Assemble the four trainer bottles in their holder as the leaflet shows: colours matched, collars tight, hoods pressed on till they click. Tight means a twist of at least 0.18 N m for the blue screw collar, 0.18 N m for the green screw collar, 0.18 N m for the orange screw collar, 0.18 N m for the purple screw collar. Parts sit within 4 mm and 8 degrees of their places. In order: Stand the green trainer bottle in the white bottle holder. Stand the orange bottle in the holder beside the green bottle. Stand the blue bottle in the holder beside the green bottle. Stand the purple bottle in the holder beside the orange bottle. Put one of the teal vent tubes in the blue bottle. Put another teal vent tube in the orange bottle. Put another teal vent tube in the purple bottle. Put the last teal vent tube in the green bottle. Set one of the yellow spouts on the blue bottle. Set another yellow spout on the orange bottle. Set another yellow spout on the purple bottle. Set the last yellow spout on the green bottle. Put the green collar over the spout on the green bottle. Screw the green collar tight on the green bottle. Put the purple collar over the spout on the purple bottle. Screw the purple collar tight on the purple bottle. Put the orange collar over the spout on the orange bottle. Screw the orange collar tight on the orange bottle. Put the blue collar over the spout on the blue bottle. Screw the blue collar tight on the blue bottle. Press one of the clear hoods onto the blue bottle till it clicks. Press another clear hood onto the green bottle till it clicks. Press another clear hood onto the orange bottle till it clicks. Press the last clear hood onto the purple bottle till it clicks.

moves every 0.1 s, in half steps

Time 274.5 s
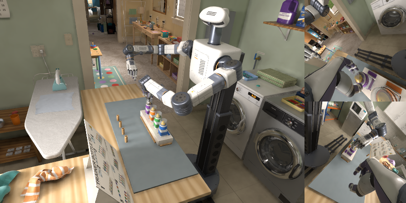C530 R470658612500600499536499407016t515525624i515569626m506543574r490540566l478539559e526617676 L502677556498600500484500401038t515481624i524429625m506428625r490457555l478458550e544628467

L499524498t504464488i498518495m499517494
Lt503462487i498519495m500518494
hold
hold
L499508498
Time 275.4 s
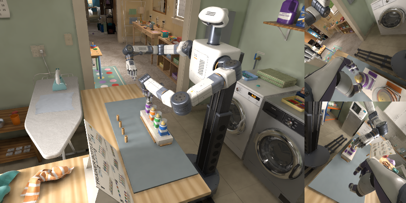C530 R470658613500600499536499407016t515525624i515569626m506543574r490540566l478539559e526618676 L502675556498600500484500401038t515481624i524429625m506428625r490457555l478458550e543627467

L502488499t503473493i498513497m499513496
hold
Lt503471492i498514496m500514495
Lt503467490i498516495m500516494
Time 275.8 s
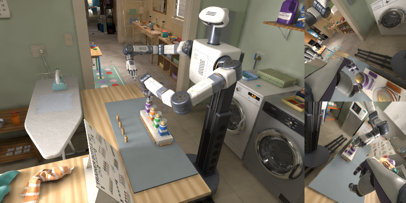C530 R470658613500600499536499407016t515525624i515569626m506543574r490540566l478539559e526618676 L502674556498600500484500401038t515481624i524428625m506428625r490457555l478458550e543627466

Lt503464489i498518495m500518494
Lt503462488i497519495m500518493
L500504500
L500514500
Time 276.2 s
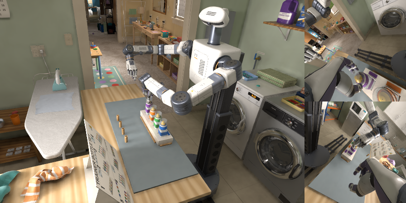C530 R470658613500600499536499407016t515525624i515569626m506543574r490540566l478539559e526618676 L502674556498600500484500401038t515481624i524428625m507428625r490457555l478458550e543627466

L500520500
L500516500
L500508500
hold
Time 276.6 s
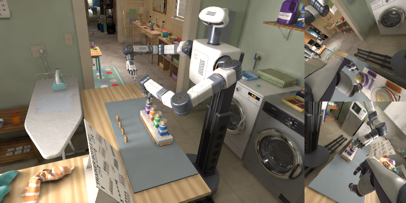C530 R470658613500600499536499407016t515525624i515569626m506543574r490540566l478539559e526618676 L502677556498600500484500401038t515481624i524428625m507428625r490457555l478458550e544628467

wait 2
Lt501480496i499510498m499510497
L500498500t500499500i500501500m500501500
Lt500502500i500498500m500498500
L500492500t500503500i500496500m501496500
L501466497500498500500t500508500i500489500m500490500r500501502l500501501
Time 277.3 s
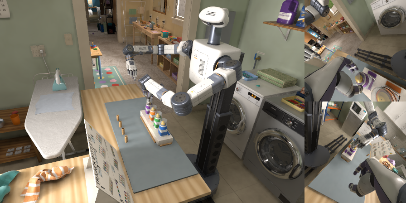C530 R470658613500600499536499407016t515525624i515569626m506543574r490540566l478539559e526618676 L502676556498600500484500401045t515485625i524425625m507425625r490457556l478458550e544628467

L504436491500496500500t500508500i500490500m500489500r500504504l501502505e495466482
L515416472500488500500t500504500i500494500m500494500r500501505l500501504e506454456
L528414449500478500500m500499500r500501503l501502504e524454433
L542426424502468499500t500499500r500499504l500501504e549462411
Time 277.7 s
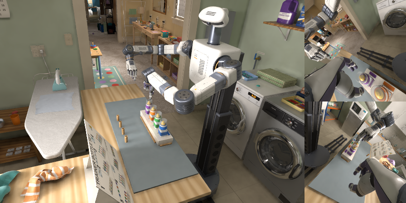C530 R470658613500600499536499407016t515525624i515569626m506543574r490540566l478539559e526618676 L506660549498600500495500400059t515490625i524417626m507417625r490459561l478461555e545620459

L550444411501464497500t500499500l501501504
L555454402501460497500r500499503
L553456402499460498500r500500502
L546462415499464498500l500500501
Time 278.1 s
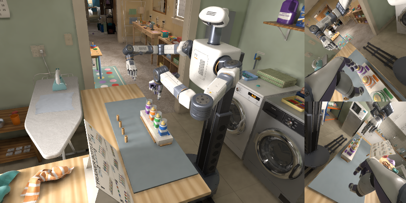C530 R470658612500600499536499407016t515525624i515569626m506543574r490540566l478539559e526617676 L516650529498600500522500403058t515490625i524417626m507417625r490459564l479461559e561614439

L537472433499472498500r500501501
L521484462499482498500r500501501
L507494487
hold
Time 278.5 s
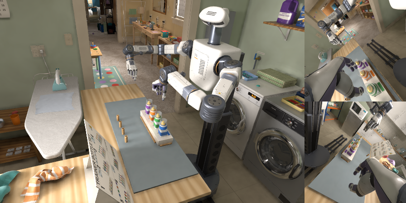C530 R470658612500600499536499407016t515525624i515569626m506543574r490540566l478539559e526617676 L520647522499600499533500406058t515490625i524417626m507417625r490460565l479461559e570612432

L498502501r500500501
hold
hold
hold
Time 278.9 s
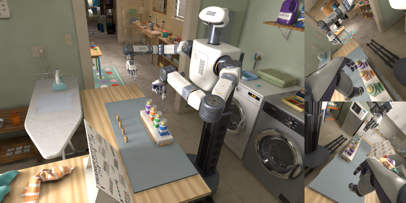C530 R470658613500600499536499407016t515525624i515569626m506543574r490540566l478539559e526617676 L520647522499600499533500405058t515490625i524417626m507417625r490460566l479461560e570612432

hold
L499500498
hold
hold
hold
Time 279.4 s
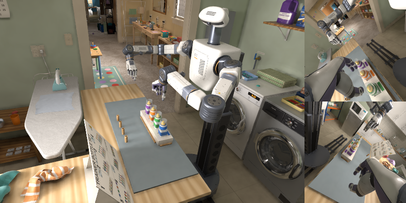C530 R470658613500600499536499407016t515525624i515569626m506543574r490540566l478539559e526617676 L520647522499600499533499405058t515490625i524417626m507417625r490460566l479461560e570612432

hold
hold
hold
hold
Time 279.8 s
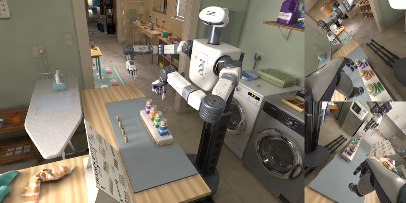C530 R470658613500600499536499407016t515525624i515569626m506543574r490540566l478539559e526617676 L520647522499600499533500405058t515490625i524417626m507417625r490460566l479461560e570612432

hold
hold
hold
hold
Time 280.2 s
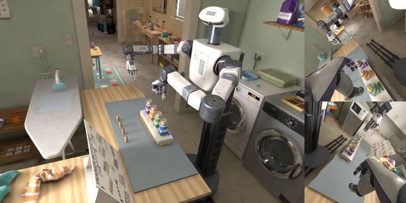C530 R470658613500600499536499407016t515525624i515569626m506543574r490540566l478539559e526617676 L520647522499600499533499405058t515490625i524417626m507417625r490460566l479461560e570612432

done
